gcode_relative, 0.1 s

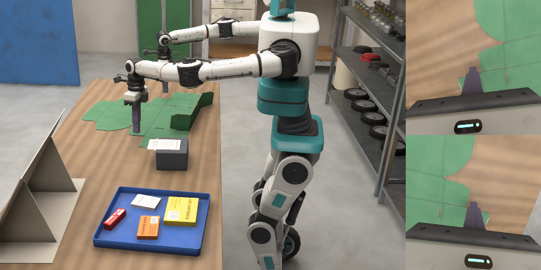R 595 -292 40, 1 -9 -100, 8 -99 9, 0. L 601 156 40, 1 8 -100, -9 -99 -8, 0. Base. Camera 58 1769 868, 15 -88 -45, -98 -18 2

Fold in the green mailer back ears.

T1 G91 G1 X-0.5 Y0.1 Z-6.8 A0.0 B0.0 C0.0 S0.2
T2 G91 G1 X-0.7 Y-0.2 Z-6.8
